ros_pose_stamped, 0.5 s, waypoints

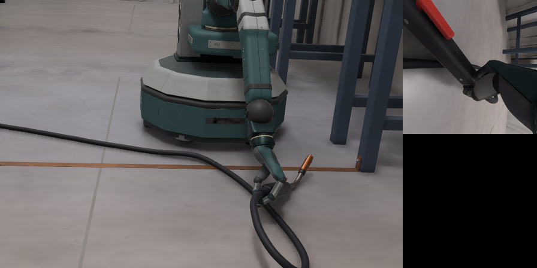R 753 -3 59, 26 -49 -83, 71 68 -18, 0, tips 15 43 123, 21 53 124, 4 48 124. Base. Camera 1890 -353 652, -93 16 -33, 14 99 6
pose: {position: {x: 0.7530, y: -0.0032, z: 0.0592}, orientation: {x: 0.354, y: 0.889, z: -0.189, w: 0.220}}
gripper: {position: 0.0000}
thumb: {thumb_x: 0.0152, thumb_y: 0.0431, thumb_z: 0.1230}
index: {index_x: 0.0209, index_y: 0.0532, index_z: 0.1245}
middle: {middle_x: 0.0041, middle_y: 0.0483, middle_z: 0.1244}
base: {forward: 0.0000, left: 0.0000, turn_left: 0.000}

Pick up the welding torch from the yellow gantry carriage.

pose: {position: {x: 0.7538, y: 0.0015, z: 0.0789}, orientation: {x: 0.395, y: 0.842, z: -0.117, w: 0.348}}
thumb: {thumb_x: 0.0165, thumb_y: 0.0539, thumb_z: 0.1190}
index: {index_x: 0.0202, index_y: 0.0454, index_z: 0.1216}
middle: {middle_x: 0.0049, middle_y: 0.0441, middle_z: 0.1223}
